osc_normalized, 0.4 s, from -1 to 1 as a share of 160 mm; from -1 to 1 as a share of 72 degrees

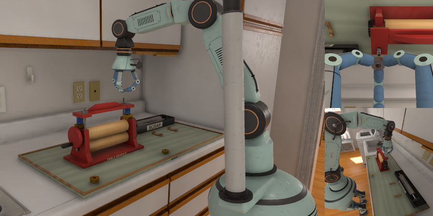R 490 96 246, -1 0 -100, 49 87 0, 16, tips 0 -18 132, 14 8 132, -13 8 132. Base. Camera -379 868 426, 63 -75 -21, -76 -65 4

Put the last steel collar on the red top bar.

[0.005, 0.003, -0.134, 0.000, 0.000, 0.000, 0.98, 0.000, 0.000, 0.000, 0.000, 0.000, 0.000, 0.000, 0.000, 0.000, 0.000, 0.000, 0.000]
